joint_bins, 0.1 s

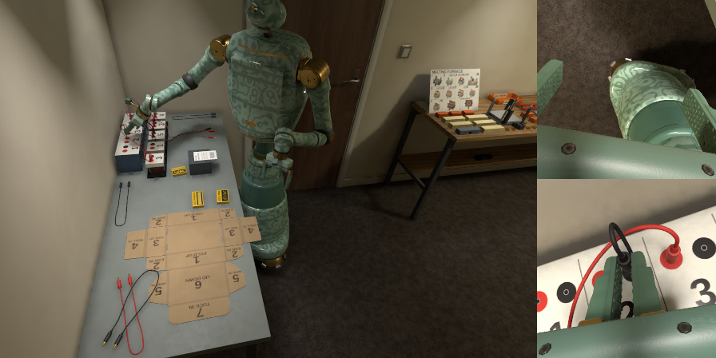R joints -1 46 -2 99 30 -83 90, 429 -559 157, 43 -55 -72, -79 -62 0, 11. L joints -14 15 -9 132 55 -127 63, 283 237 121, 19 0 -98, 0 -100 1, 110. Torso joints 479. Base. Camera 1256 755 1036, -67 -38 -64, -53 84 6

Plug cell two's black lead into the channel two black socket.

129 127 127 126 126 130 128 0 128 128 128 128 128 128 128 255 128 128 128 128
